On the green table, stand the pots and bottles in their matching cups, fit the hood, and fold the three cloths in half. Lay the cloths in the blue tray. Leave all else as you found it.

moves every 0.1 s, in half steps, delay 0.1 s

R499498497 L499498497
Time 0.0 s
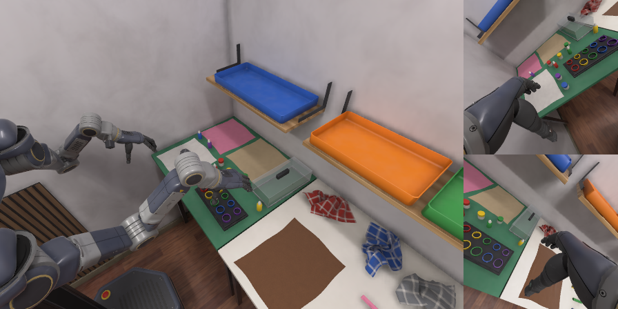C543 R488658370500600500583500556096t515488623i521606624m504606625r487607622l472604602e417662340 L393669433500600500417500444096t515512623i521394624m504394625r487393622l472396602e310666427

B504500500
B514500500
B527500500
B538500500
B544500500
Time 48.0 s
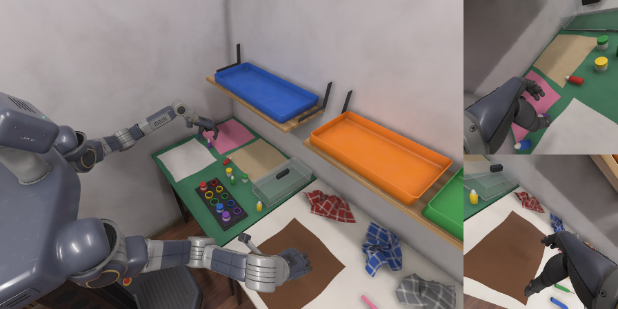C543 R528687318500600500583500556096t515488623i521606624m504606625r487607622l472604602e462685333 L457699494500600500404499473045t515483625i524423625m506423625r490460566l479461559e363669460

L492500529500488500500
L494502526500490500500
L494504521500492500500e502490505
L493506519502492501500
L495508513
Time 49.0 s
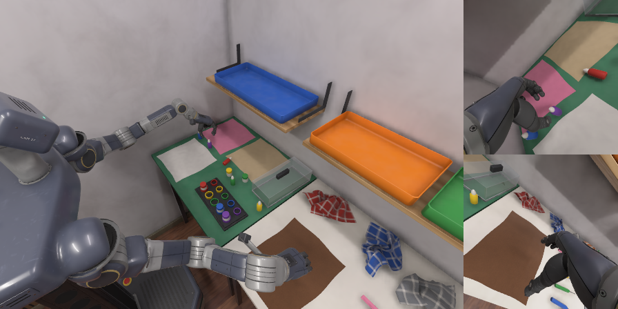C543 R528687318500600500583500556096t515488623i521606624m504606625r487607622l472604602e462685333 L455703505500600500408500460045t515483625i524423625m506423625r490460566l479461559e363668461

hold
L498502499
L498508499
L499514497
L499520497
L498524499
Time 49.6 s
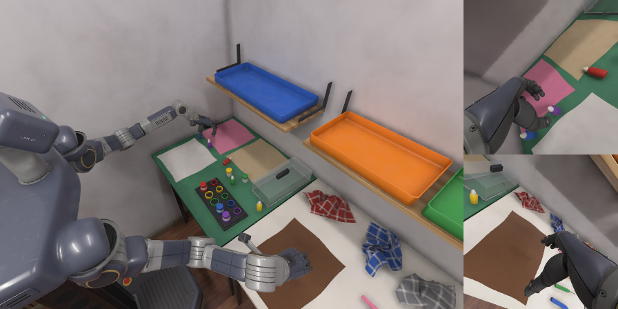C543 R528687318500600500583500556096t515488623i521606624m504606625r487607622l472604602e462685333 L455705505500600500408500460045t515483625i524423625m506423625r490460566l479461559e363669460

L500524500
L498524499
L499524497
L498524499
L498522499
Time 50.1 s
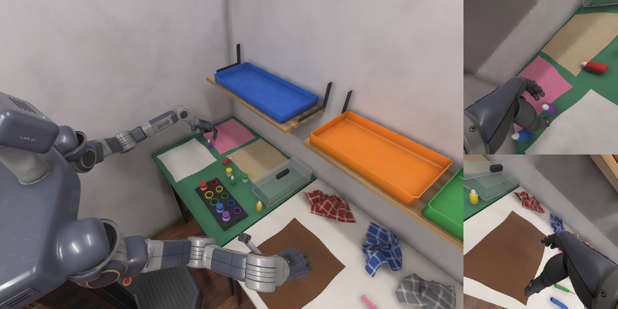C543 R528687318500600500583500556096t515488623i521606624m504606625r487607622l472604602e462685333 L455712505500600500408500460045t515483625i524423625m506423625r490460566l479461559e363672459

L498518499
L501516498
L499510497
L499506497
L498502499
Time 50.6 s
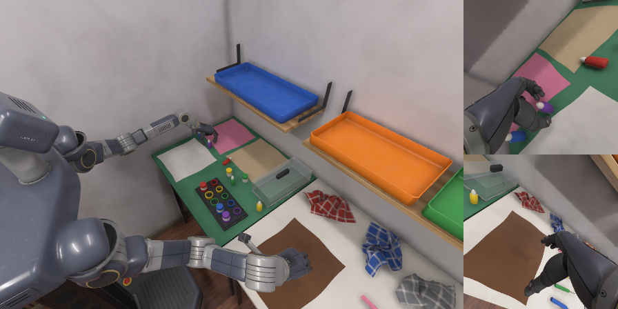C543 R528687318500600500583500556096t515488623i521606624m504606625r487607622l472604602e462685333 L455717505500600500408500460045t515483625i524423625m506423625r490460566l479461559e363674457

hold
hold
Lt500494500i500505500m500505500
hold
Lt500494500i500505500m500505500
Lt500495500i500505500m500505500
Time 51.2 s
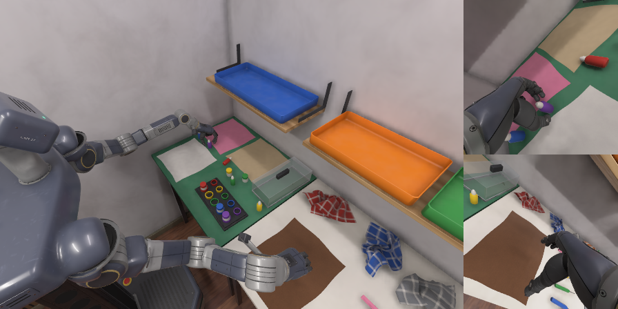C543 R528687318500600500583500556096t515488623i521606624m504606625r487607622l472604602e462685333 L455718505500600500408500460037t515479625i524426625m506427625r490460566l479461559e363674457

Lt500495500i500505500m500505500
Lt500495500i500505500m500505500
Lt500495500i500505500m500505500
Lt500495500i500505500m500505500
Lt500495500i500505500m500505500
